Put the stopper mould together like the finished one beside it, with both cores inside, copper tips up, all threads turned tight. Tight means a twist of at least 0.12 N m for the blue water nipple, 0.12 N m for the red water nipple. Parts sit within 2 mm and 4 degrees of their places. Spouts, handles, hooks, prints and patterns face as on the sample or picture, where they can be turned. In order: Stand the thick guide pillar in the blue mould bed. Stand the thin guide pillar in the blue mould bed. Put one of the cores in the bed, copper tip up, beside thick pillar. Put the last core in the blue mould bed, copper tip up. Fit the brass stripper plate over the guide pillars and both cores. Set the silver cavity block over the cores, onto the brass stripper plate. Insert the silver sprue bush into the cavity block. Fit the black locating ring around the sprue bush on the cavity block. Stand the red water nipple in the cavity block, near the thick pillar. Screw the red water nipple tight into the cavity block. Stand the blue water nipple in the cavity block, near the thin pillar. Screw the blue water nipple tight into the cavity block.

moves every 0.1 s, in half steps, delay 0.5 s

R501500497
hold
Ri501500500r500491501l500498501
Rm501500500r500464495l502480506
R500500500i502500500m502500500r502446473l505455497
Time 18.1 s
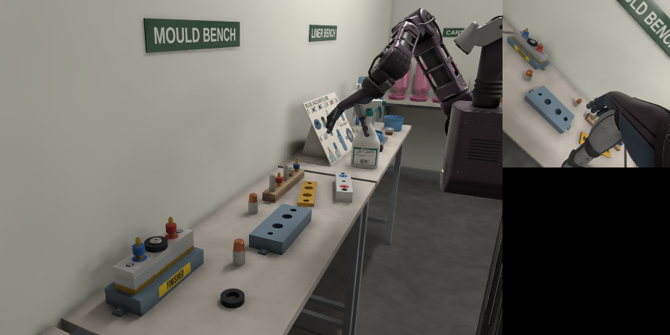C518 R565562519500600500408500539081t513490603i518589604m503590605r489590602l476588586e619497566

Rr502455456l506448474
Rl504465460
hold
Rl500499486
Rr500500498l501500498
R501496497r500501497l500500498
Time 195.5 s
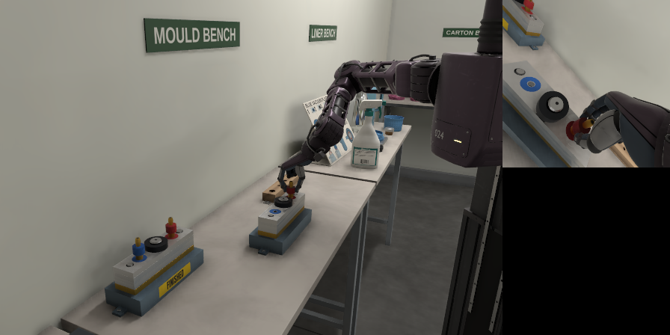C518 R530608532501600503406500535017t512525604i519556605m505553604r492536547l482535543e578533577

R500498496500480500500t500495500i499505500m500505500
R501500497500462500500t501493500i500506500m500507500r500500503l500499503
R502500499500440500500t501495500i500502500m501507501r500499503
R503500501500416500500m501503501r500498506l501498505
R502500499500402500500r500500504l500500503
R502500499498408501500i501500500r500500503l500500503
R499498498498422501500r500500502l500500501
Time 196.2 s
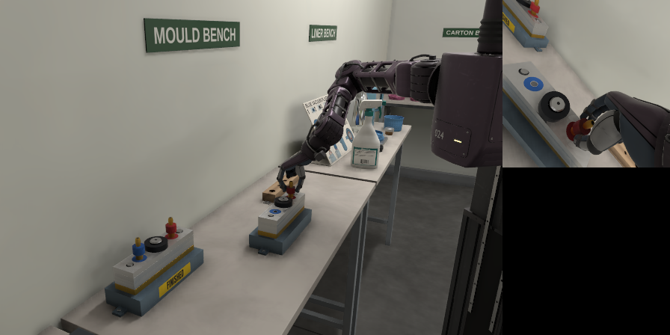C518 R530608532501600503403500526025t512521604i519560605m505557604r492536547l482535543e581533578

R499498498500434500500r500499503l500500501
R499498498500438500500r500500502l500500501
R499500498500438500500r500500501
R499500498500436500500l501499501
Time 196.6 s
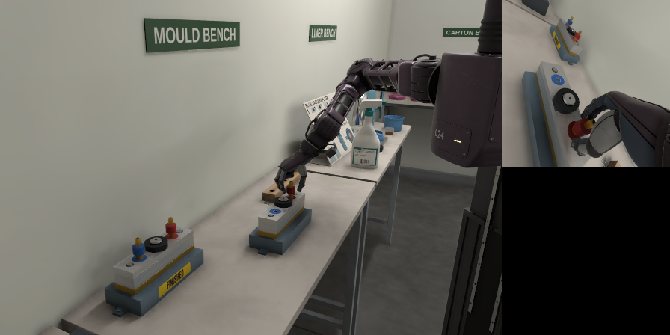C518 R530608532500600504402501478032t513517604i519561605m506562605r492534552l482533547e590531581

R500500496500436500500
R502500495500424500500
R502498495498406501500
R502498495498390501500
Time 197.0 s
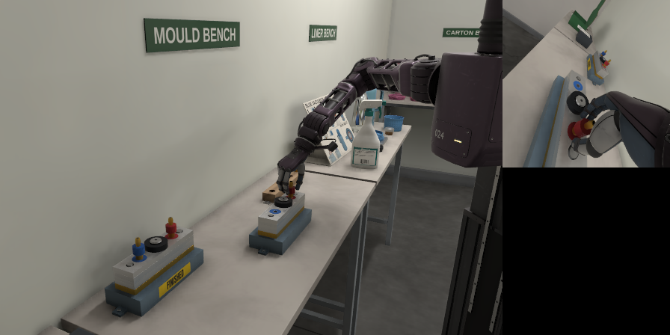C518 R530608532498600503424501435032t513517604i520562605m506562605r492534555l482533549e593531582

R502498495497384499500
R500498496500382500500e417508459
R501498497500384500500
R501498497500388500500e421500450
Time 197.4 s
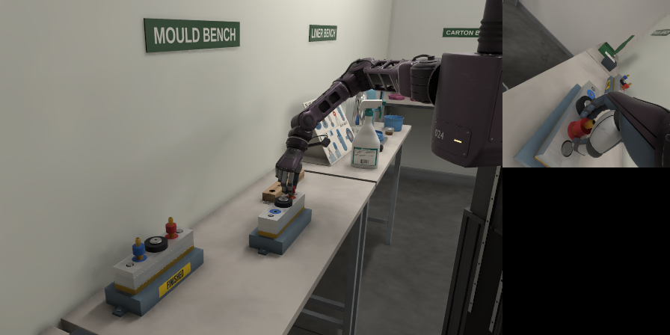C518 R530608532497600502459501409032t513517604i520562605m506562605r492534555l482533550e588531581

R501500497502394499500e424490447
R501500497503398501500e423462440
R502500499503394501500
R501498502501394502500
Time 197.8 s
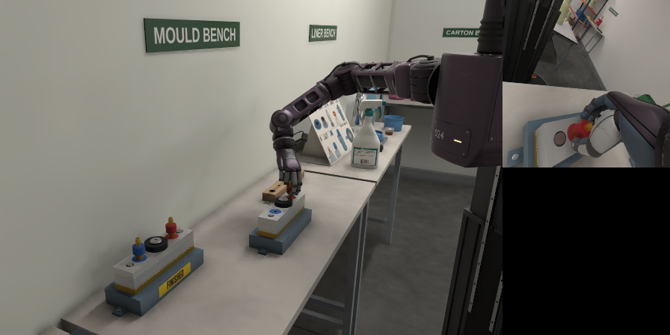C518 R530608532497600498534499406032t513517604i520562605m506562605r492534555l482532550e574533575

R501498502500408500500e450452441
R502498499502432499500
R502498499502462499500e484482477
hold
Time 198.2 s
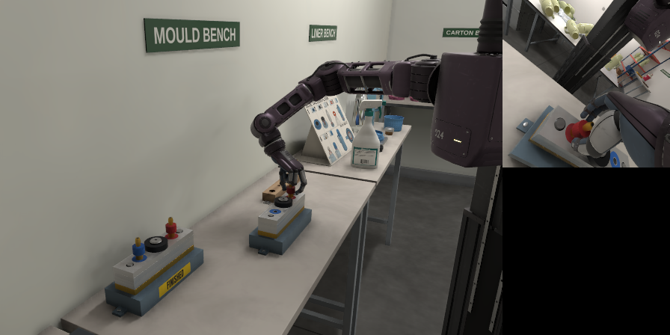C518 R530608531499600496588499453032t513517604i520562605m506562605r492534555l482532550e559531565

R502500499501498502500
hold
Rt500501500m500499500
Rt500504500i500496500m500495500
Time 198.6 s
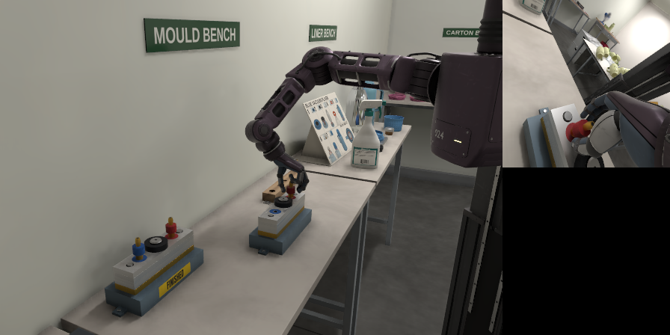C518 R530608532501600496599499513032t513517604i520562605m506562605r492534555l482532550e549522553

hold
R503498498500502500500t500504500m500495500
R502498499500504500500t500503500i500496500m500496500
R502498499500508500500t500499500i500496500
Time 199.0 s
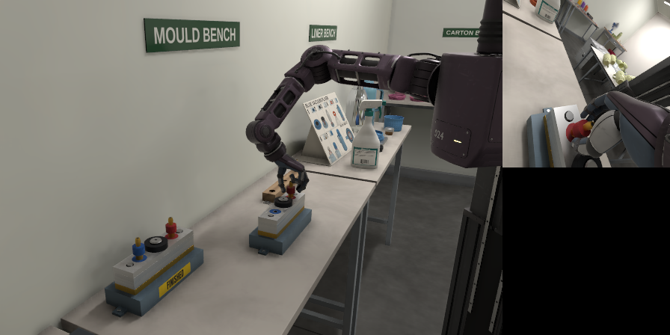C518 R530608532501600497598500519032t513517604i520562605m506562605r492534555l482532550e548521552

R502500499500514500500t500502500i499500500m500499500
R503500498500530500500t501509498i499498499m500497498r500500498l500501499
R503500498500550500500t501511497i499498499m499496498l500500498
R503500501500576500500t501508498i500499500m500498499r500500497
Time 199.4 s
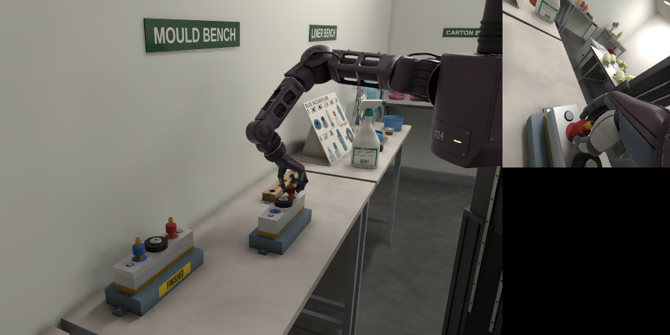C518 R530608532501600497598500519025t513520604i520558605m506557605r492534555l482532550e548521552

R504498500500598500500t501509498i500498500m500498500l501500498e549528557
R504498500500610500500t502511497i500496499m500497499r500500498l501500498
R504498500500616500500t502513497i499495499m500496499r500500498
R503500498500618500500t503515496m500495498r500500498l500500498
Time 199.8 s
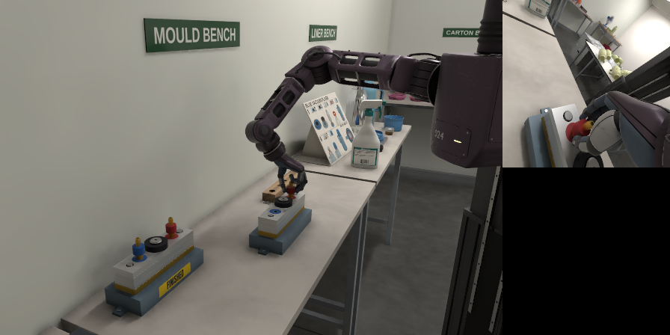C518 R530608532501600497600500508022t513521604i520556605m506554605r492534555l482533550e549522554

R504498500500618500500t504517495i499494498m500494497r500500498l500500498
R504498500500618500500m499493497r499500498
R506498499499616503500t504519494i499491498m499491497r499500498l500501498e603520552
R505498497499610503500
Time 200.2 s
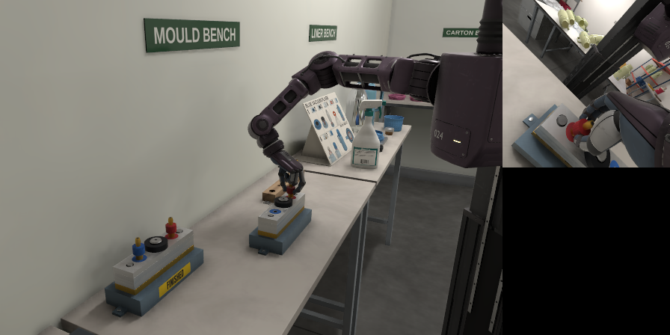C518 R529608532499600497587500451019t512522604i520555605m505553604r492534552l483533547e557526563

R505498497500602500500r500501498
R503500498500592500500
R503500498500580500500e545500514
R505498497498570501500t504516495r500501499l500501499
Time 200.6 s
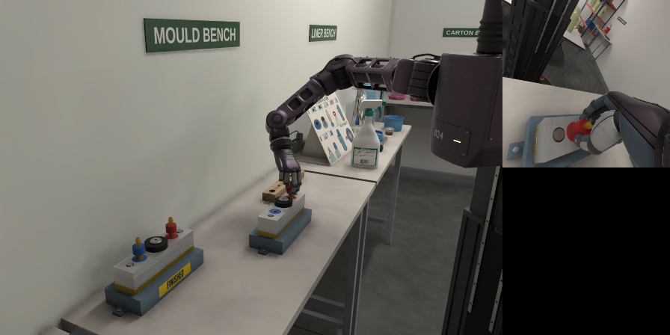C518 R529608532497600500516500401018t511524604i520555604m505553604r492534550l483533545e578529577

R505500497498566501500t504515496i499491497m500492497
R505500497500566500500t504513496i499492497r500501499
R504500495500568500500t503512497m500493498
R504500495501570502500t503511497i499493498
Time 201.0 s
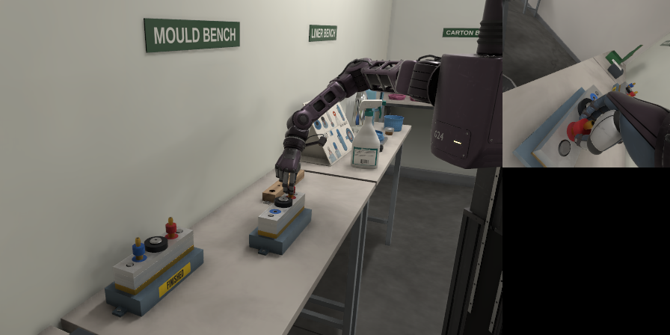C518 R529608532498600502458501409017t511524604i520555605m504553605r492534548l482534543e588531581

R502500496501574502500t503513496i499491498m500492497
R502500496500590500500t503515495m500491496
R502498496500600500500i499490497
R502498496501592502500i498490497
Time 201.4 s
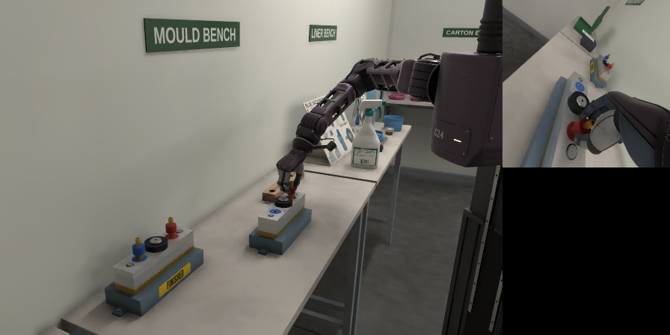C518 R529608532498600503421500438018t512524604i520555605m504554605r492535547l482535543e593531582

R502498495501568502500t502514496m500492497
R502498496501540502500e474514487
R501498497
hold
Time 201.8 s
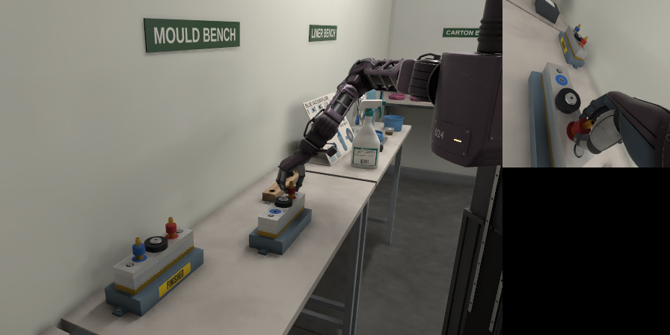C518 R530608532500600503401501485017t513524604i520556605m504553605r492536547l482535542e589531581

Rt502511497i499492498m501494498
Rt501508498i499494498m501496498
Rt500504499i500497499m500498499
R502498496500498500500t499500500i500501500m499500500
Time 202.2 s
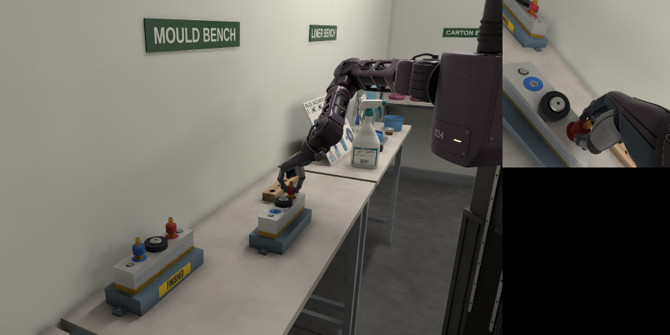C518 R530608532501600503406500533018t513524604i519555605m504553605r492536547l482535542e578532577

R502498496500492500500t500498500i500502500m499502500
R501498497500486500500t500496500i500504500m500504500
R501500497500470500500t500494500i500505500m500507500r500500501l500499501
R501500497500450500500t500496500m501508500r500499503l500499503
R502500499500426500500i500502500m501505500r500498506l500498506
R502500499500406500500m501502500
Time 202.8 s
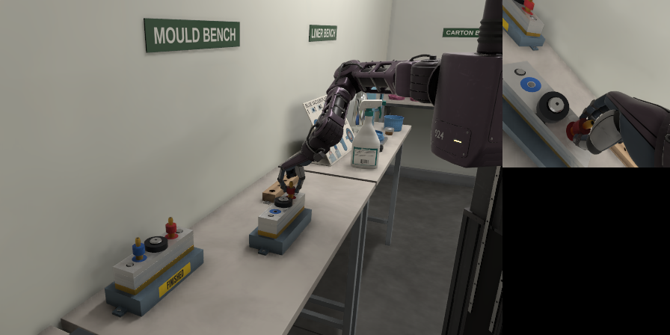C518 R530608532501600503406500534020t513523604i520557605m504554605r492536547l482535542e579533577

R502500499500402500500l500500502
R499498498500416500500m500499500r500500502l501500501
R499498498498430501500r500500502l501500501
R499498498498438501500
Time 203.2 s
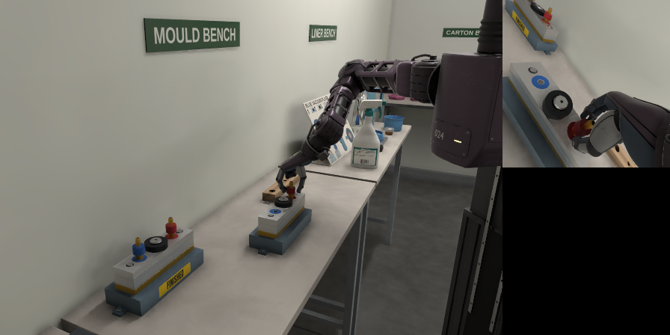C518 R530608532500600503400500509031t513518604i520562605m505561605r492535549l482534544e586532580

R499498498501438502500r500500502l500500502
R499500498500438500500
R501500497500436500500
R500500496500432500500
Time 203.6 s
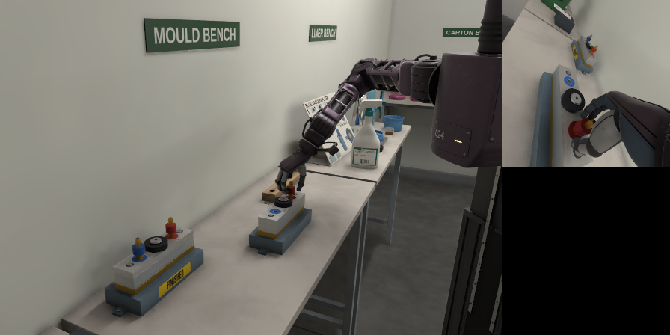C518 R530609532499600503410501456032t513517604i520562605m505562605r492534553l482533548e592531582

R502498495500414500500
R502498495500396500500
R502498495497384499500
R500498496497384499500
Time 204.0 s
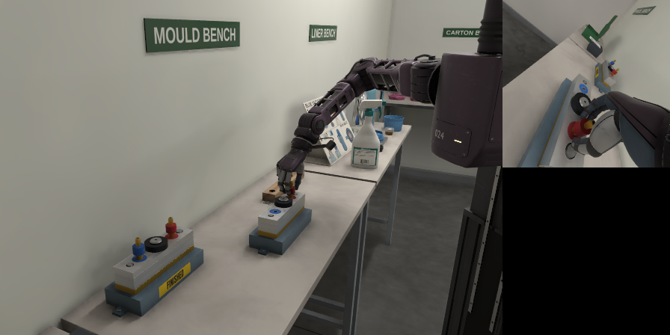C518 R530608532498600502436500423032t513517604i520562605m505561605r492534555l482533550e592531582

R500498496500384500500e414506454
R501500497501386502500
R502498499503390501500e426496450
R502500496502398499500e428478446
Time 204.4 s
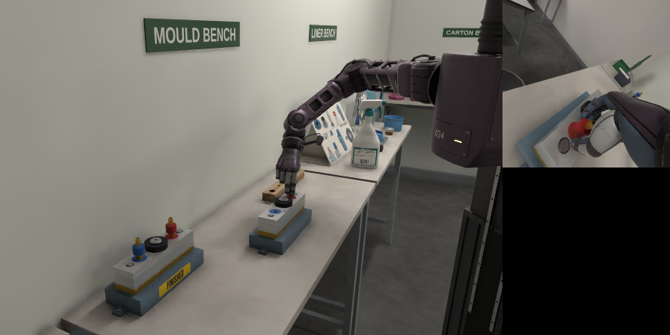C518 R530608532497600501487501401032t513517604i520562605m505561605r492534555l482533550e584532579

R501500497502398499500e422452436
R500498500501392502500
R501498502501400502500e442444434
R503498501502420499500
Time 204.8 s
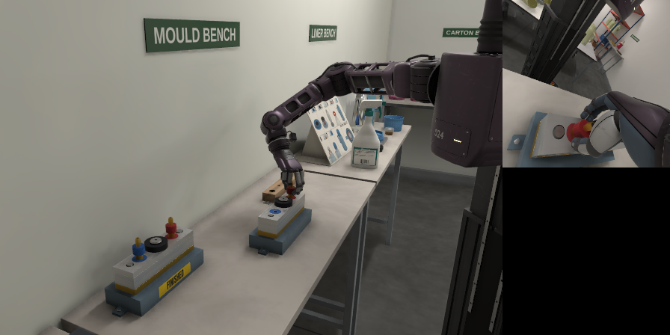C518 R530608532497600497561499421032t513517604i520562605m505561605r492534555l482533550e568533571

R502498499502450499500e478478469
hold
hold
hold
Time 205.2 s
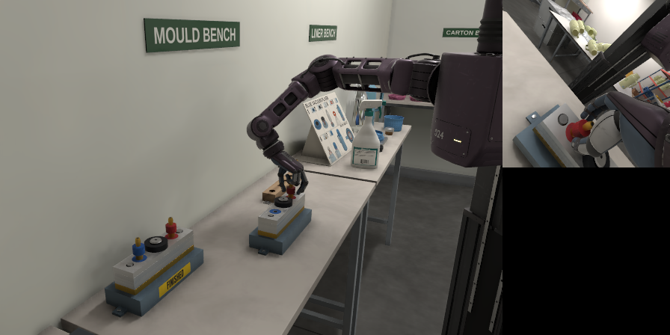C518 R530608532500600496598500480032t513517604i520562605m505561605r492534555l482533550e554527559

hold
Rt500505500i500496500m500495500
hold
R502500499500502500500i500496500
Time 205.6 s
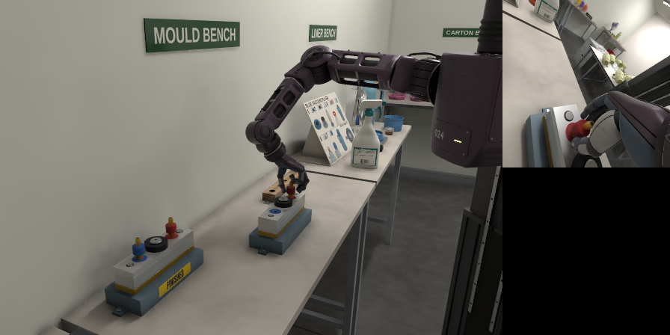C518 R530608532501600497598499519032t513517604i520562605m505561605r492534555l482533550e548521552

R502500499500504500500t500499500i500496500m500496500
R502498499500510500500t500502500i500499500m500499500
R502498499501520502500t500509498i500497499m500497499r500500498l500500499
R502498499501540502500t501518495i499493498m500493497l501500498
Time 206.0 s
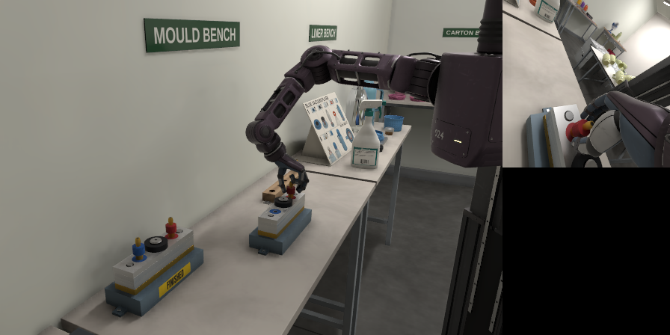C518 R530608532501600497598499519028t513519604i520560605m505559605r492534555l482533550e548521552

R503500498500560500500t502521493i499491497m500491496r500500497
R504498500500584500500l501500498
R504498500500604500500i499491498r500500498l500500498e556528562
R506498499500614500500t503519494i499492498r500500498l500500498
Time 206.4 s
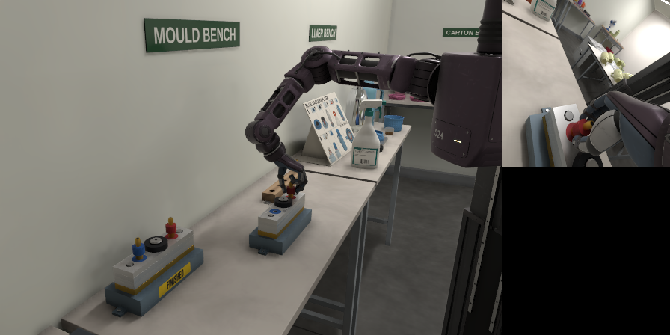C518 R530608532501600497599500512022t513521604i520556605m505555605r492534555l482533550e549522553

R506498499500614500500r500500498l500500498
R503498498500616500500r500500498l500500498
R503498498500616500500
R503498498498616501500t505519494m499493498r500500498l500501498
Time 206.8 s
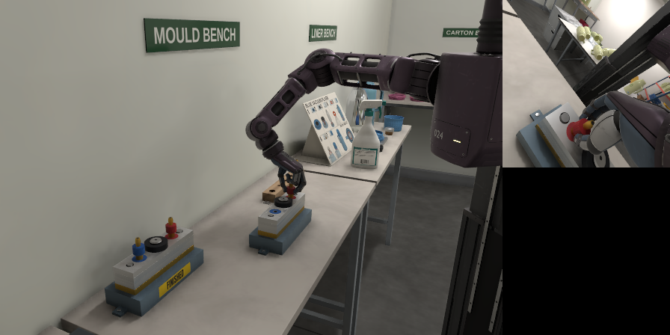C518 R529608532499600497595500470018t512524604i520555604m506553604r492534553l483533548e552524558

R504498500499614503500
R504500500501608502500
R505500497500598500500t504517495r500501499l500501499
R505500497500588500500t504516495
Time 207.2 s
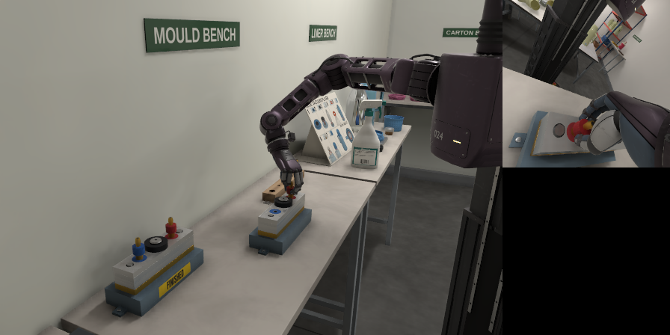C518 R529609532498600499546500411018t511524604i520554605m506553604r492533550l482533545e566528570

R503500498498576501500t504515495i499492498m500493497
R503500498498568501500t504514496i499493498r499501499l500501499e528500509
R504500495500566500500t504513496
R504500495500566500500t503514496i498492498
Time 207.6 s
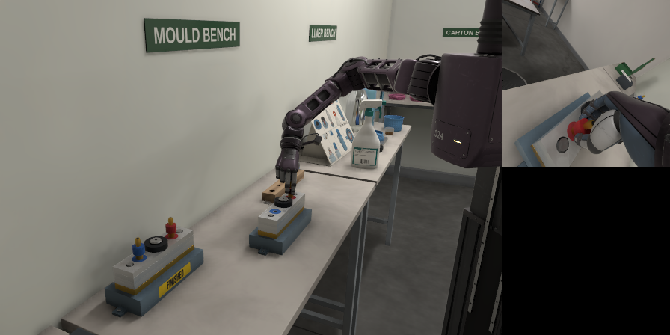C518 R529609532497600502474501404017t512525604i520555605m505554605r492533549l482534544e583530579

R504500495501568502500t503515495i498491497r500501499
R502500496501570502500t503516495m500492497
R502500496501580502500i499490497
R502500496500596500500t503517494m500491497r500501500e447502484
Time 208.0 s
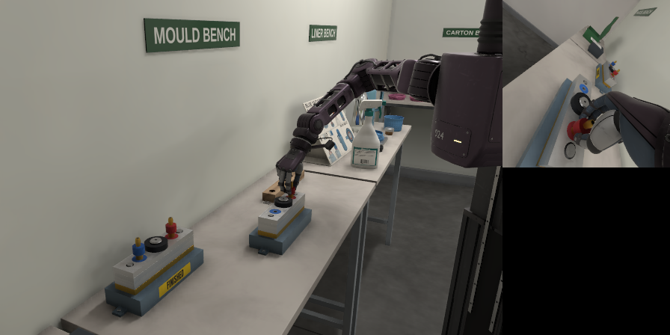C518 R529609532498600502430500429018t513525604i520556605m505554605r492535548l482535543e592532582

R501498497501598502500i499489497
R500498496501584502500i498489497
R500498496501554502500
R501498497501526502500e486510492
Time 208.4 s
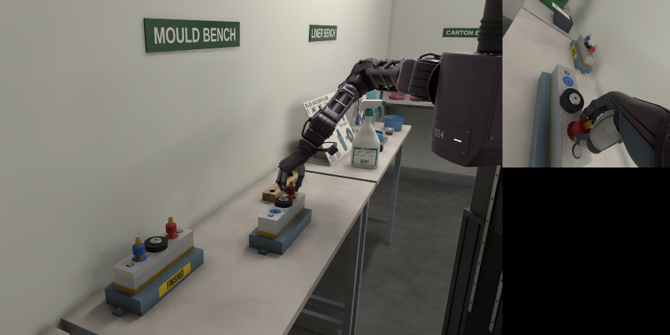C518 R530609532500600503403500475017t513525604i520556605m505554604r492536547l482535543e591531582

Rt503517495i498491498m500493497
Rt504516495i499492498
Rt503514496
Rt503516495i498491497
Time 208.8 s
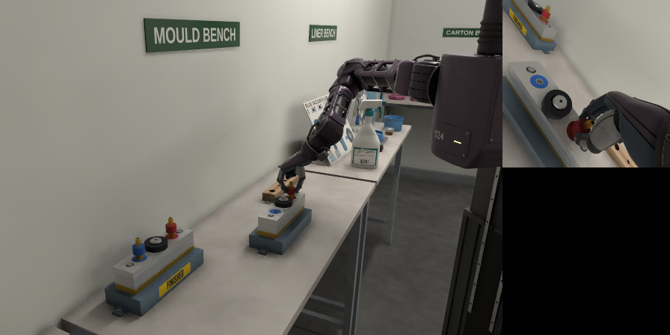C518 R530609532501600503405500530017t512524604i520555605m505554605r492536547l482535543e578531577

Rt504525490i498487495m499488495
R501500497499504498500t505526489i498486495
R501498497500510500500t505528488i498485494m499486494
R501498497500516500500i497485495
R501498497500526500500
R502500496500534500500
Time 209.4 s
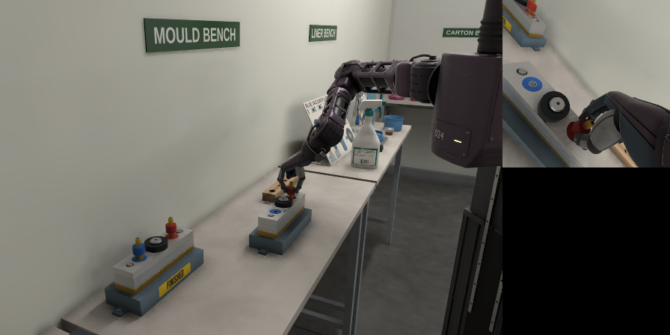C518 R530609532500600503406499533018t512524604i520555605m505554605r492536547l482535543e579533577

R502502492499532498500e455484477
R502500496502524499500e451466475
R502498499
R503498501502506499500
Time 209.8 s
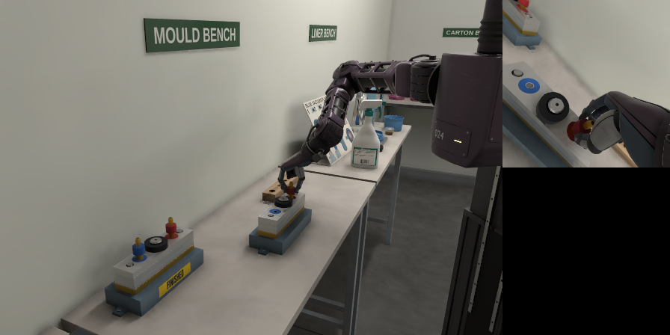C518 R530609532501600503408500540016t512525604i520555605m504553605r492536547l482535543e577533576

hold
Rt508526489
R502498499500500500500
hold
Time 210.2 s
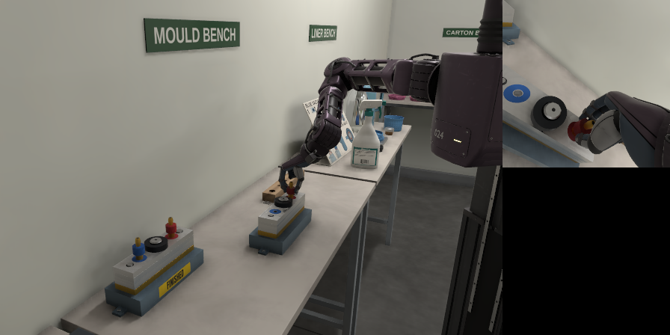C518 R530609532502600503418500557016t511525604i520555605m504554605r492536547l482535543e569531572

hold
hold
Rt506525490m501487495
R502498499
